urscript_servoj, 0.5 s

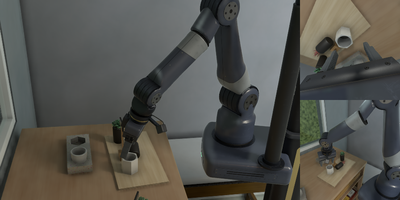R joints -41 27 99 -18 45 61, 422 251 971, 29 -4 -96, 13 99 0, 74. Torso joints 513. Camera 221 1263 1682, 11 -88 -46, -99 -14 2
servoj([-0.7160, 0.4731, 1.7214, -0.3174, 0.7775, 1.0568])
rq_move(83)
set_torso([0.513])

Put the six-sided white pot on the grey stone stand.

servoj([-0.7170, 0.4483, 1.7887, -0.3205, 0.7488, 1.0763])
